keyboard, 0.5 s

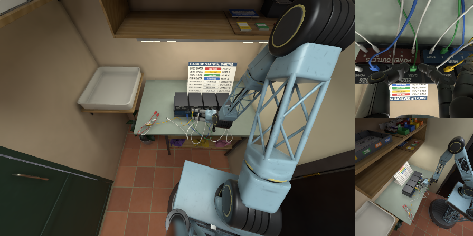R 236 786 556, -5 73 68, -100 -5 -2, 23, tips 0 -24 176, 30 122 159, 0 22 178, -30 124 157. Base. Camera 899, 0 83 55, 100 0 0

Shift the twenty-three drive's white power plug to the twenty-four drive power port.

> d1 f1 w1 x6 thumb 0 4 0 middle 0 -5 0
